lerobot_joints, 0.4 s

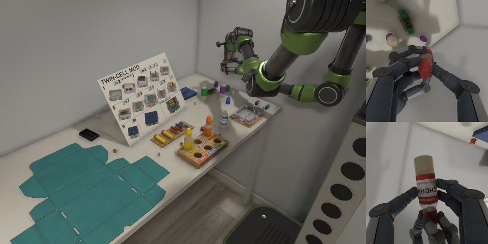R joints 1 -7 91 -115 -37 5, 640 -282 994, 100 5 -8, -8 93 -37, 25, tips 0 -21 144, 12 21 146, -12 20 147. L joints -43 31 77 -10 -40 -167, 627 -268 1040, 37 -31 -88, 73 -49 48, 11, tips 0 14 144, 12 -17 146, -12 -11 145. Torso joints 697. Base. Camera -121 891 1545, 55 -61 -57, -73 -69 3
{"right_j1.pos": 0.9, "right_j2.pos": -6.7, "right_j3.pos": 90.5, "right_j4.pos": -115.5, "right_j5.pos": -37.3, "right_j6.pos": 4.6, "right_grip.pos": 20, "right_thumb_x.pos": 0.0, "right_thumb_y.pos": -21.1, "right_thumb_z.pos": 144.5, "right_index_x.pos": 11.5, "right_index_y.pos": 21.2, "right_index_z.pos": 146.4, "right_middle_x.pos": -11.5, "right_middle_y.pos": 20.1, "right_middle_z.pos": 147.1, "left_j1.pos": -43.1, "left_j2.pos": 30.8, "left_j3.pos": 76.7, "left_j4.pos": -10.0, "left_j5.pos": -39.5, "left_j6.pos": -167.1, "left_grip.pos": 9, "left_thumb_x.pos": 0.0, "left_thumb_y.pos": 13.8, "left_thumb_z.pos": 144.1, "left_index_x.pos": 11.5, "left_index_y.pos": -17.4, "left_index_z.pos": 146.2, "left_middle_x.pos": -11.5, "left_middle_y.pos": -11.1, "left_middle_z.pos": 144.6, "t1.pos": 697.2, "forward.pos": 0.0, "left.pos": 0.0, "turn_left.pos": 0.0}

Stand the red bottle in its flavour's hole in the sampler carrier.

{"right_j1.pos": 0.8, "right_j2.pos": -7.1, "right_j3.pos": 91.2, "right_j4.pos": -113.8, "right_j5.pos": -37.2, "right_j6.pos": 4.0, "right_grip.pos": 21, "right_thumb_x.pos": 0.0, "right_thumb_y.pos": -23.0, "right_thumb_z.pos": 144.6, "right_index_x.pos": 11.5, "right_index_y.pos": 22.9, "right_index_z.pos": 146.5, "right_middle_x.pos": -11.5, "right_middle_y.pos": 21.9, "right_middle_z.pos": 147.3, "left_j1.pos": -43.0, "left_j2.pos": 30.8, "left_j3.pos": 76.8, "left_j4.pos": -8.8, "left_j5.pos": -39.4, "left_j6.pos": -169.1, "left_grip.pos": 0, "left_thumb_x.pos": 0.0, "left_thumb_y.pos": -3.5, "left_thumb_z.pos": 136.3, "left_index_x.pos": 11.5, "left_index_y.pos": -0.2, "left_index_z.pos": 139.9, "left_middle_x.pos": -11.5, "left_middle_y.pos": -1.9, "left_middle_z.pos": 140.1, "t1.pos": 697.3, "forward.pos": 0.0, "left.pos": 0.0, "turn_left.pos": 0.0}
